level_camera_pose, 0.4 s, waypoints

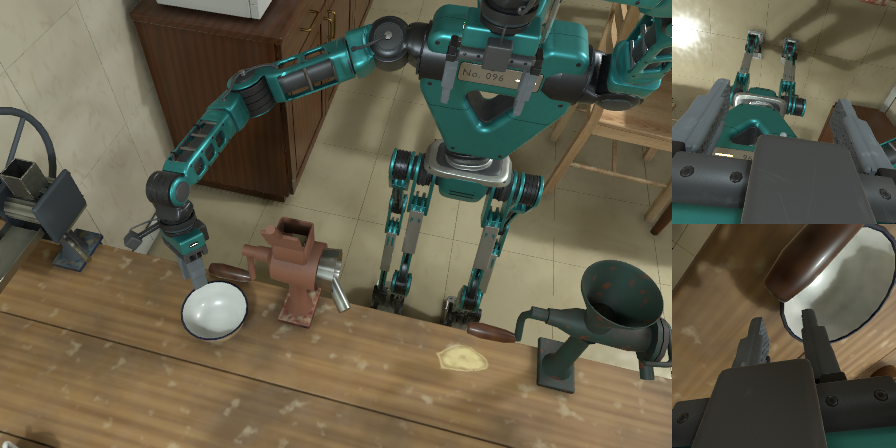R -279 919 561, 8 95 -30, 65 -28 -71, 33. L 219 499 613, 0 100 0, -97 0 25, 94. Camera 1004, 1 80 60, 100 -1 0
R430730390508595470565472429033 L555625403500600500403500525094

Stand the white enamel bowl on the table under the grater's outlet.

R431739387508595470565472429028
